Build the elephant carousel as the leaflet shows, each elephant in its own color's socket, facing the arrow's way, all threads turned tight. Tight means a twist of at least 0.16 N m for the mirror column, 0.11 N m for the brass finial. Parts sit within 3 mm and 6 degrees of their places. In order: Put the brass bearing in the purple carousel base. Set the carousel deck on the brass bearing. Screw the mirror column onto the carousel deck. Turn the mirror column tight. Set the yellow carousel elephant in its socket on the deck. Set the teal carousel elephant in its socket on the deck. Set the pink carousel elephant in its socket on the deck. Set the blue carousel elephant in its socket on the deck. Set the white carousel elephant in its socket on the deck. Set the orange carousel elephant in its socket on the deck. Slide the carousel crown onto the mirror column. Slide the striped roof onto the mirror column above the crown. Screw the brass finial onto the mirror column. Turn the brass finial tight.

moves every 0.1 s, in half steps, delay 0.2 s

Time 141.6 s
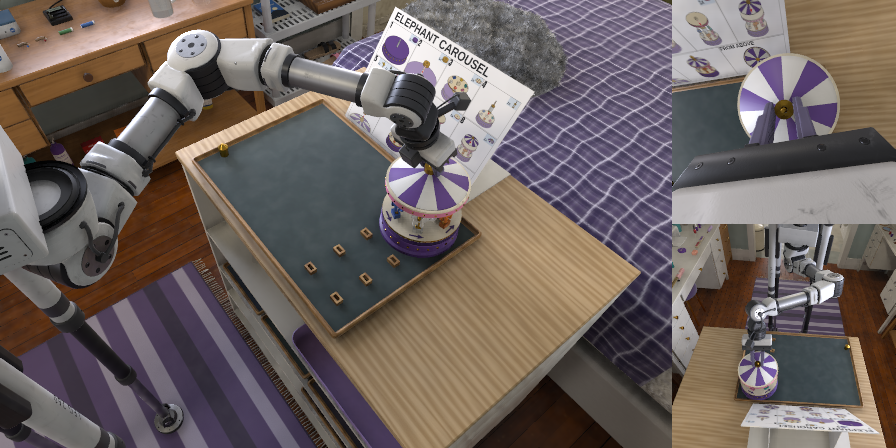C553 R546668411533590529566500425025e441620424

hold
hold
hold
hold
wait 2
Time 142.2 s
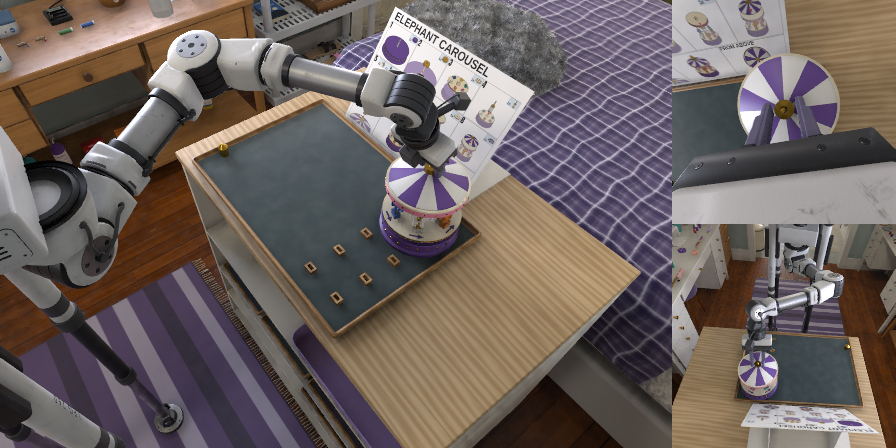C553 R546668411533590529566500425039e441620424

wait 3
R500484500
R499464501
R488440508
R471432514497496500500
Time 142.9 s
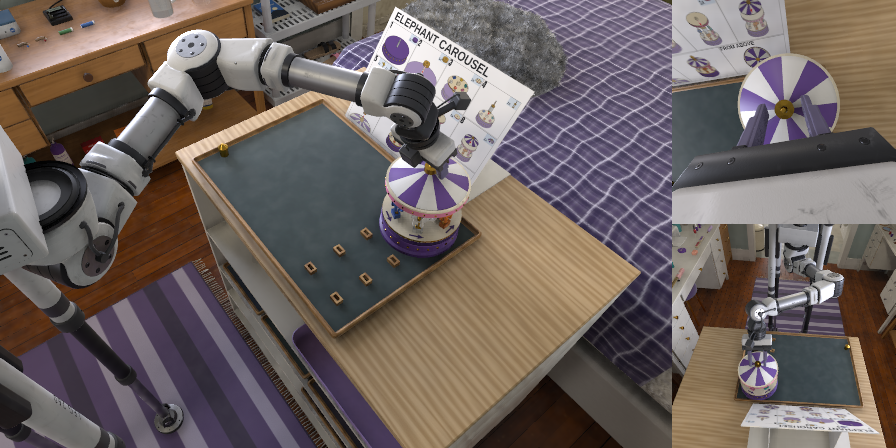C553 R546667411533590529566500425046e441619423

R442460528493490499500e449490521
R418500539490482499500
R409526547486474501500
R409532544482470499500
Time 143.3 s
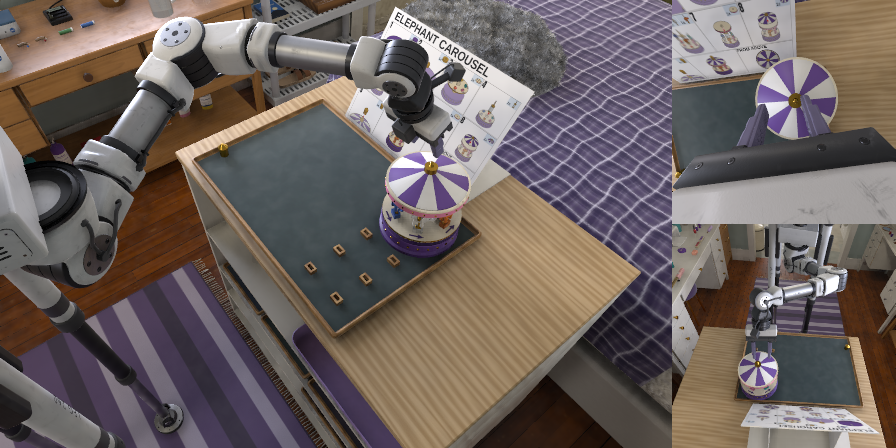C553 R539656414532590528568498427046e435615425

R410532542482466499500
R413532542483466501500
R413532542483466501500
R413532542483464501500
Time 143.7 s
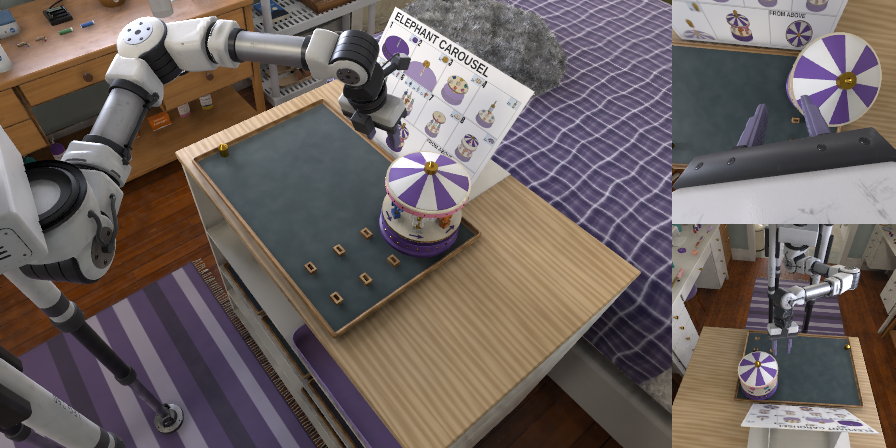C553 R520661423528593524582490444046e416619432

R411530541485464502500
R411532541486466503500
R411532541486466503500
R413532542485464502500
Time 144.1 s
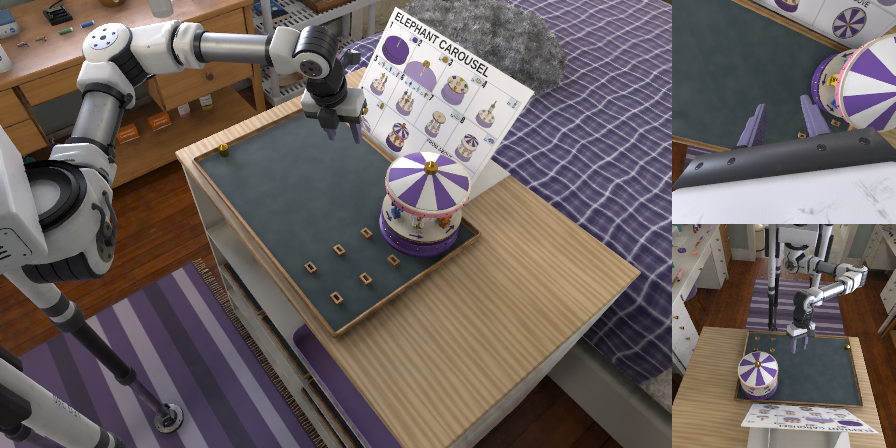C553 R501668432522596519594485468046e399623434

R413530542486464503500
R413530542487464505500
R411530541487464505500e434522486
R411530541487464505500e438522484
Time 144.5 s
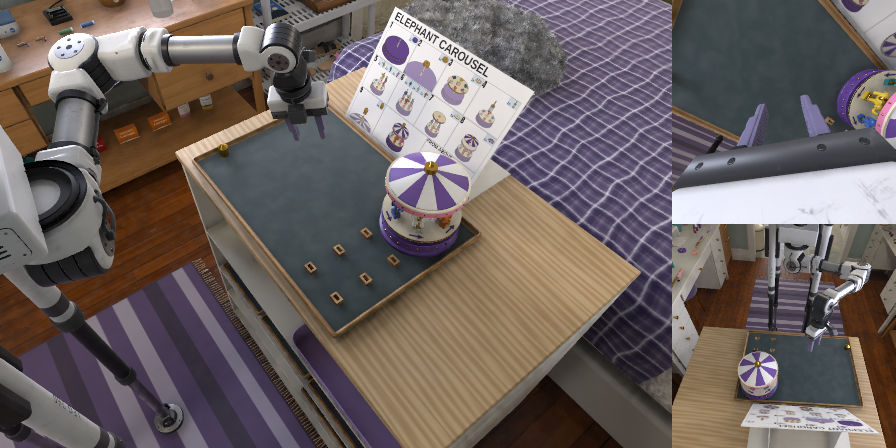C553 R482675441516598514599485495046e383627433

R413530542489464506500e443518483
R413532542490464508500
R411532541490464508500
R411530541490464508500
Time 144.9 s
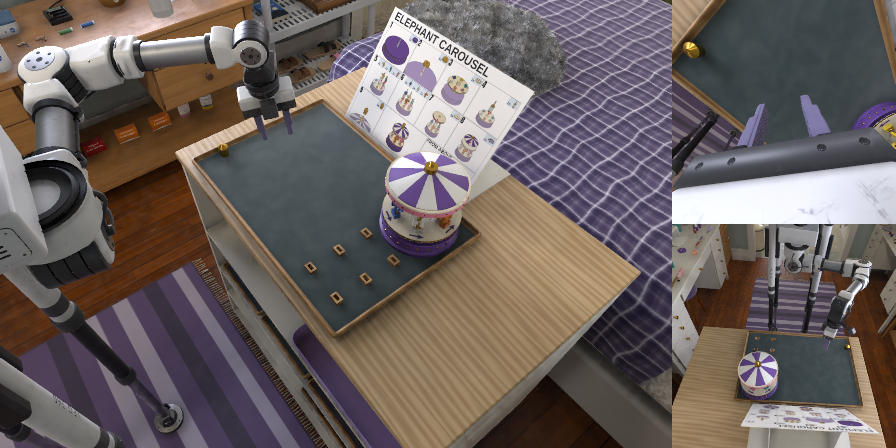C553 R464681450510599508597489523046e369632429

R411530541492464506500
R410532542492466506500
R411536544495474506500
R420540541497482506500
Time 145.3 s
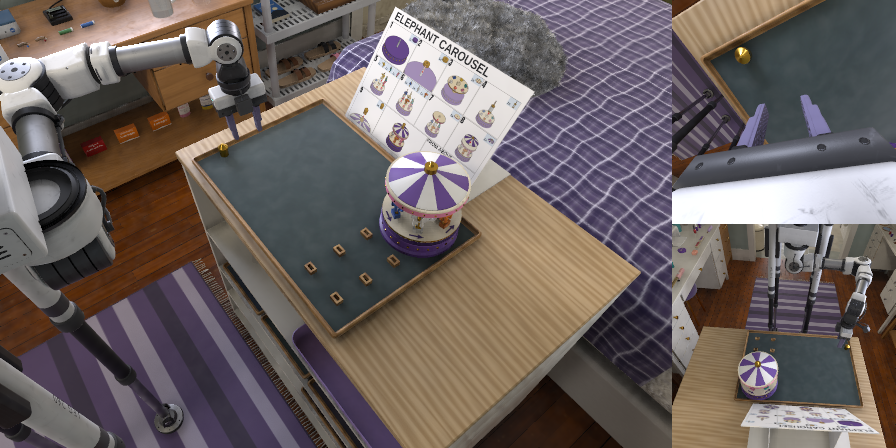C553 R445688459503600503587496549046e358634425

R446540527499490504500
R475536512499496501500
R494522503
hold
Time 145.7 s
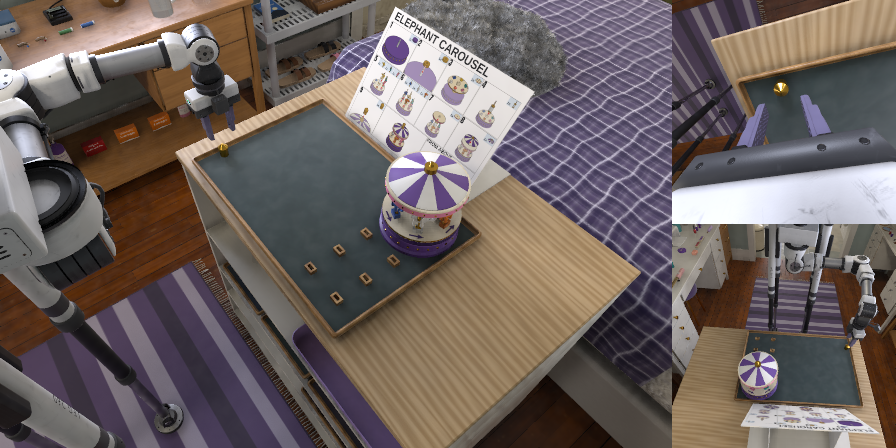C553 R428696467500600500579500561046e351637421

R500500500
hold
hold
R500506500
R500514500
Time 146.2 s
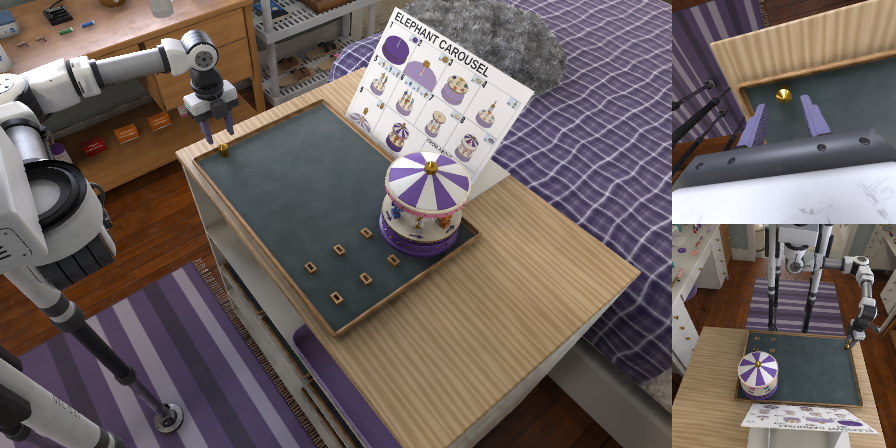C553 R428699468500600500579500561046e350639420

R500524500
R500532500
R499536499
R499536499
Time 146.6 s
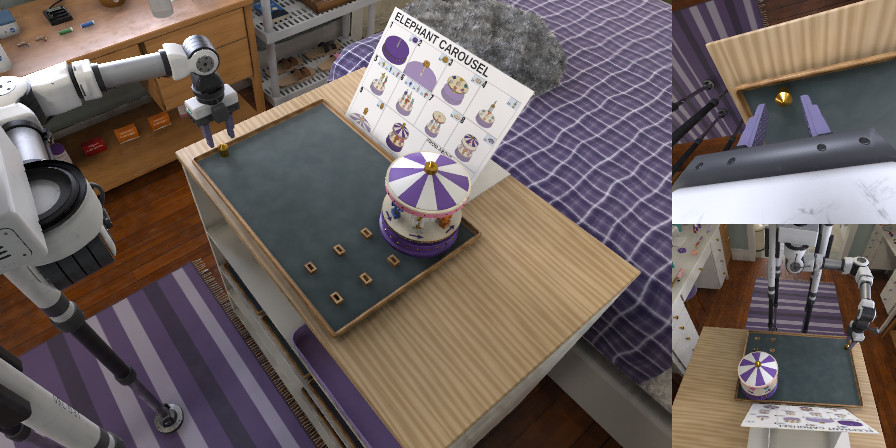C553 R428703468500600500579500561046e350640420

R500526500
R500518500
R500510500
hold
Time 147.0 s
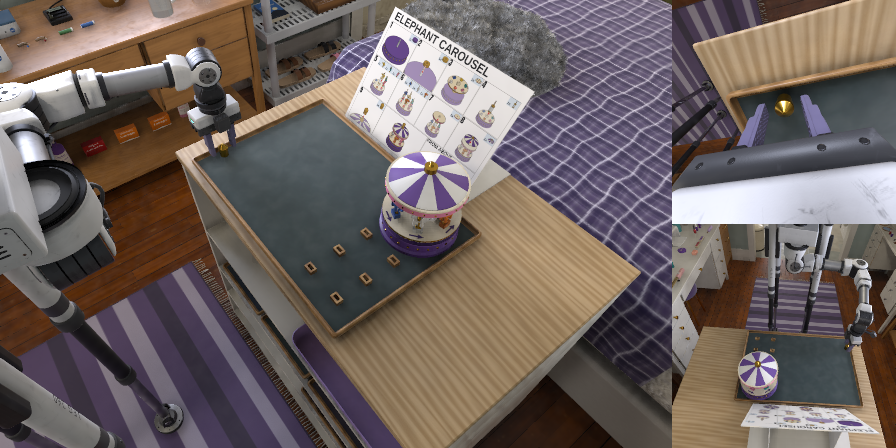C553 R427709467500600500579500561046e350643420

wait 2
R500498500500500500460
R500498500500500500460
R500500500500500500460
R500500500500500500462
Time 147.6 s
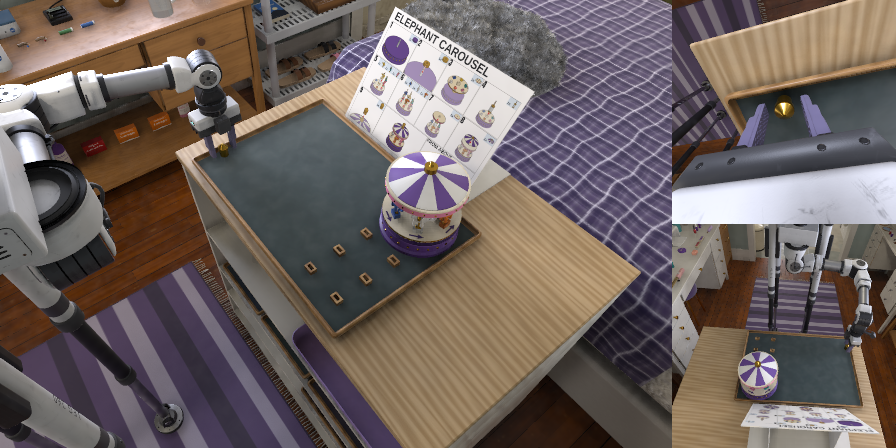C553 R427710467500600500579500561046e350644420

hold
hold
R501492499
R504478498
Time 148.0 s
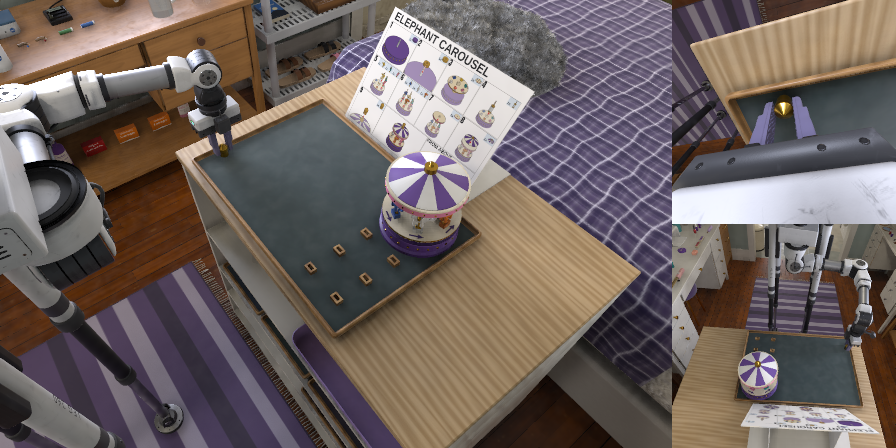C553 R427710468500600500579500561024e350644420

R519462491e507490507
R548450477500498500500
R573450464500494500500
R587454458500492500500
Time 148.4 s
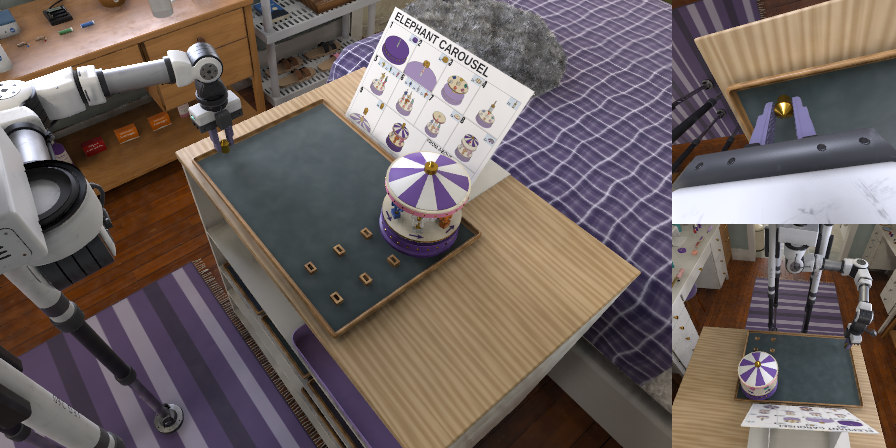C553 R430704466500600500579500562024e351642421

R591458456500490500500
R591460456500488500500
R591458456500488500500
R593460455499488499500
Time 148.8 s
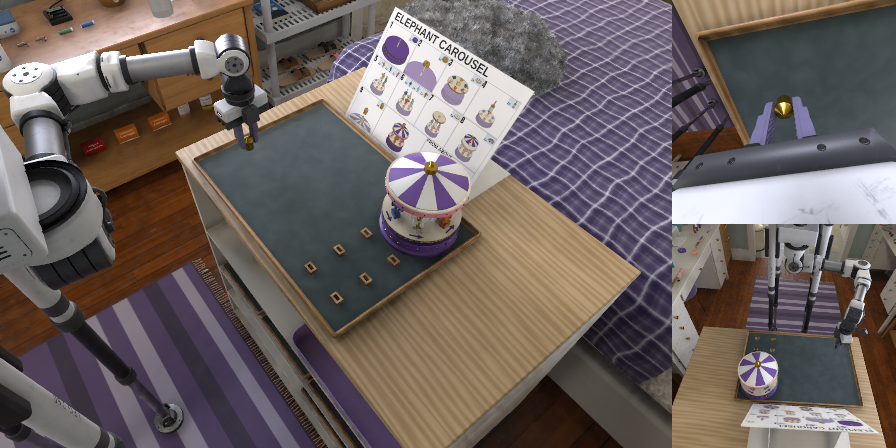C553 R449695457500600500575500567024e361637427

R593460455499488499500
R590460455500488500500
R591458456500488500500
R593458455500488500500
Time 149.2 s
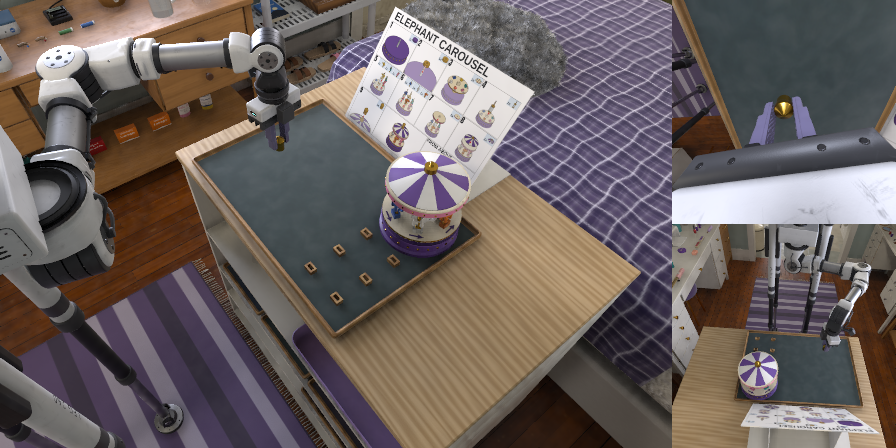C553 R468686447500600500568500573024e377632432

R591460456501488499500e588484507
R591460456501488499500e588484502
R591460456499488499500
R591458456499488499500
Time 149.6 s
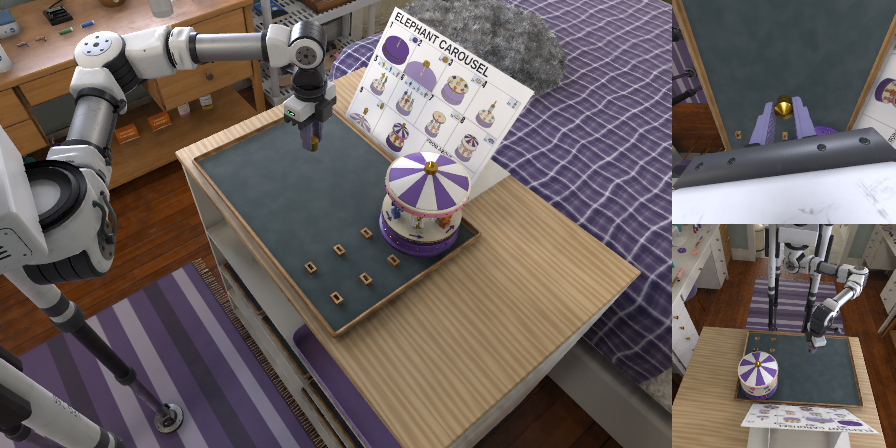C553 R488677438500600500561500579024e395627434

R591460456500486500500
R591460456500488500500
R591460453501488499500
R591460456501488499500
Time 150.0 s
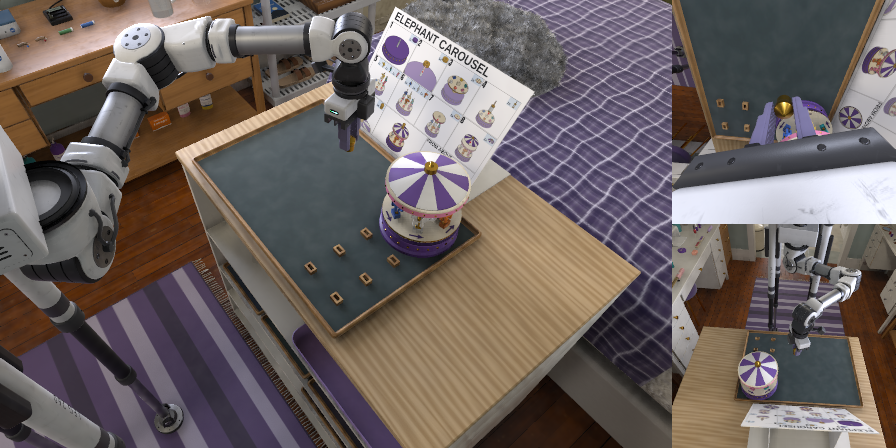C553 R508669428500600500553501585024e415622432

R591460456501488499500
R591460456500488500500
R591462456500490500500
R589466456501494499500
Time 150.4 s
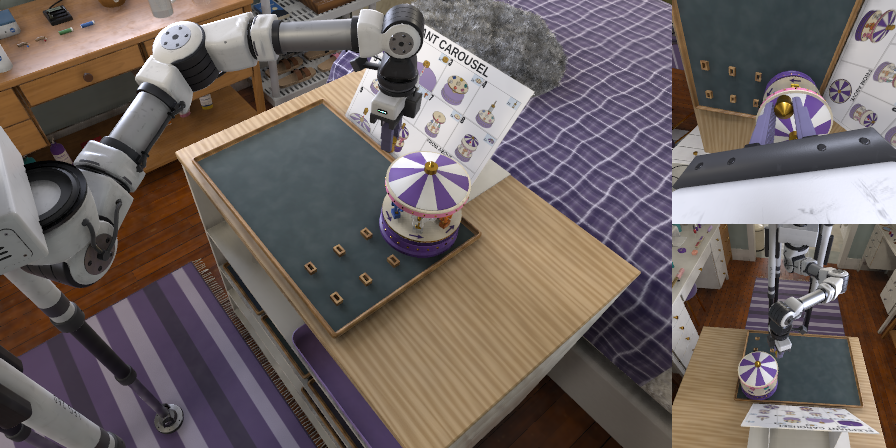C553 R527660419500600500546500589024e435617425

R571482464501496499500
R540508480
R515522495
hold
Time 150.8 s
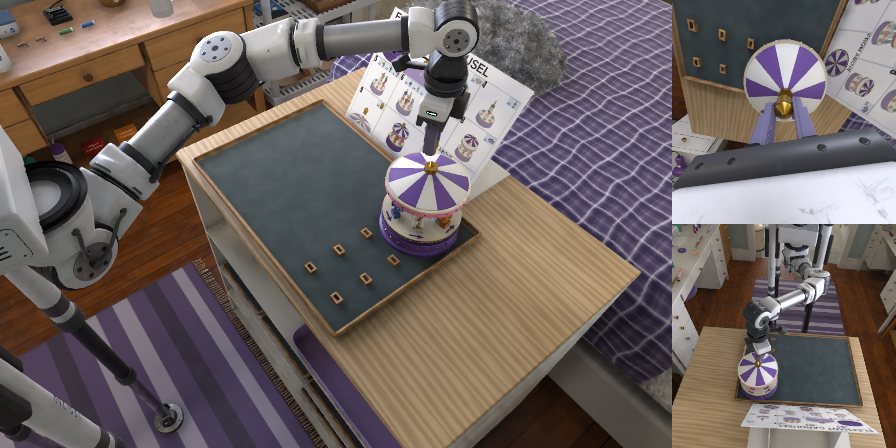C553 R544655410500600500542500591024e454614413

hold
hold
R500500500
R500502500
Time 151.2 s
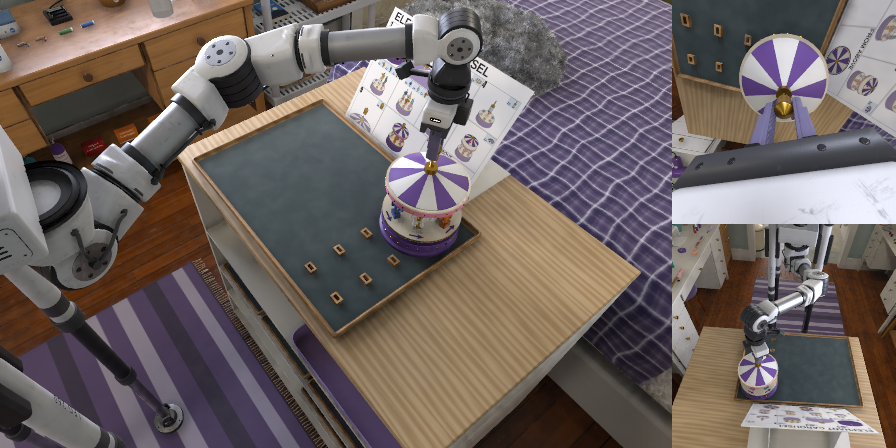C553 R545657410500600500541500591024e455616413

R500506500
R501510499
R501514499
R500516500
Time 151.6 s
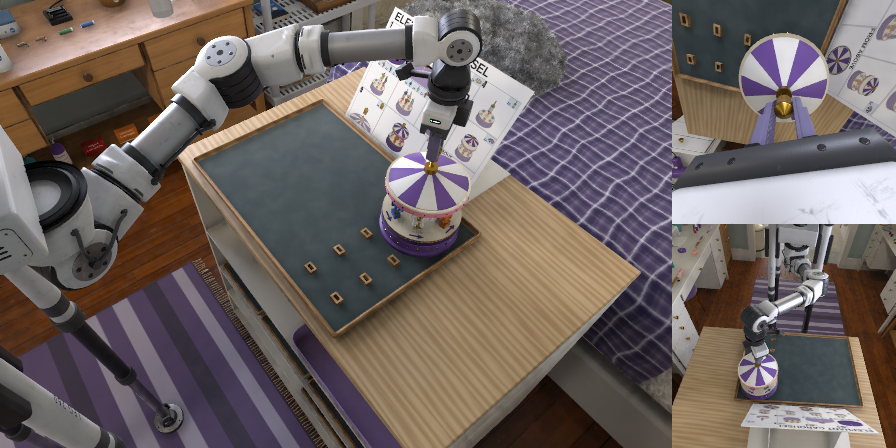C553 R545658410500600500542500591024e455616413

R500516500
R500514500
R501514499
R500508500
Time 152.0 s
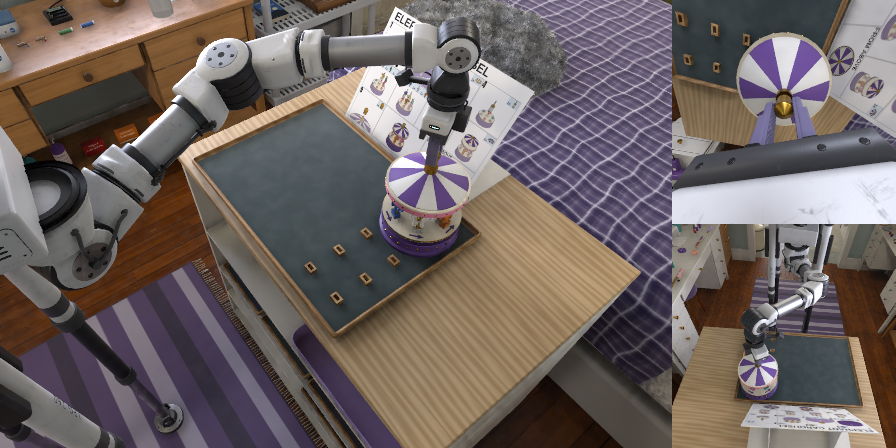C553 R545661410500600500542500591024e455618413

R503506500
hold
hold
R503506500501546499500
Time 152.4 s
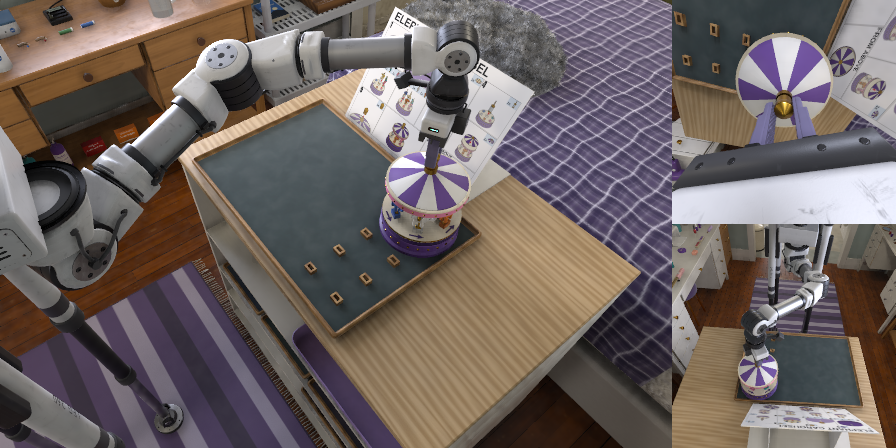C553 R545662410500600500542500591024e455618414

R503506500501592499500
R503506500501612499500
R503506500501612499500
R503506500501614499500
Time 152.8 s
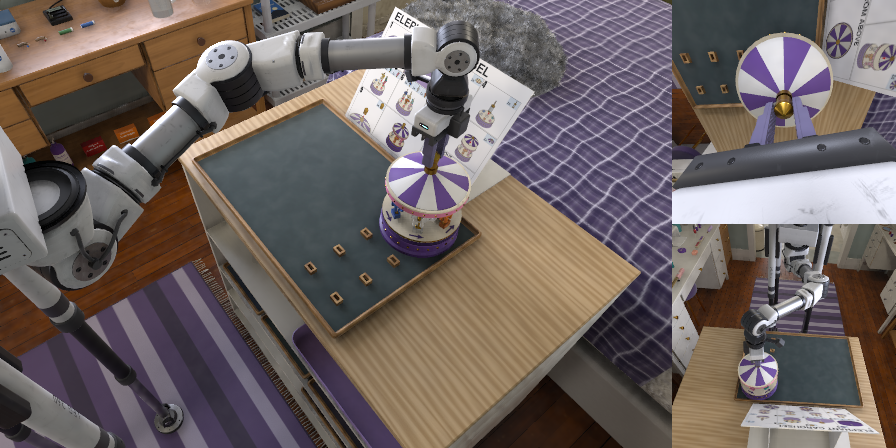C553 R545662410500600500575500566024e455619414

R503506500500614500500
R503506500499614499500
R501506499500614497500
R501506499500614497500
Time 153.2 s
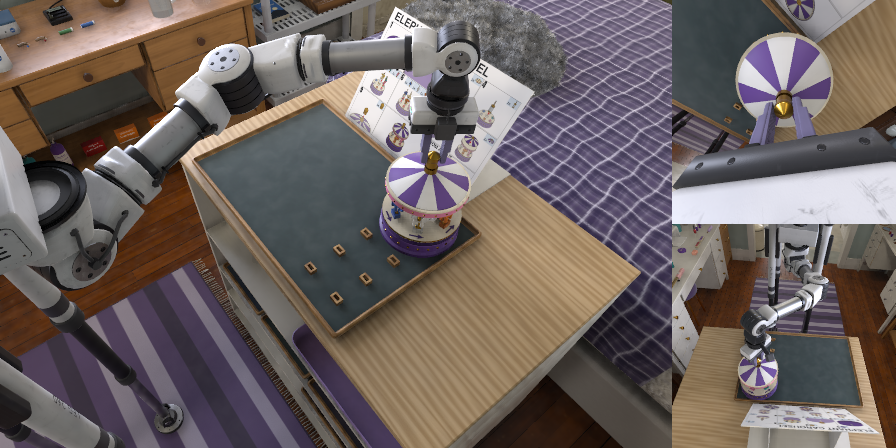C553 R545662410500600500599500490024e456620414

R503506500500614500500
R503506500500614500500
R501506499499614499500
R501506499499614499500
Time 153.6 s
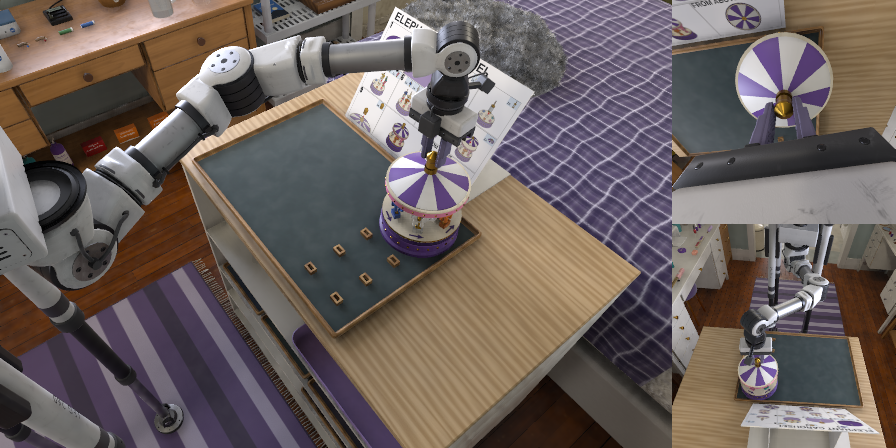C553 R545662410500600500559500420024e456622414

R501506499500614500500
R501506499500614500500
R501506501500614500500e503516503
R501506501500614500500
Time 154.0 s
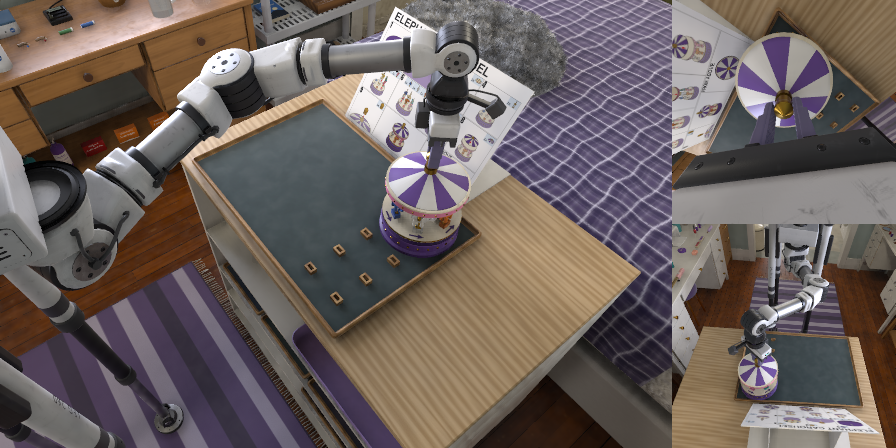C553 R545662410501600500481501402024e456623415

R503506500500612500500
R501506499500612500500
R503506500500614500500
R501506501500614500500
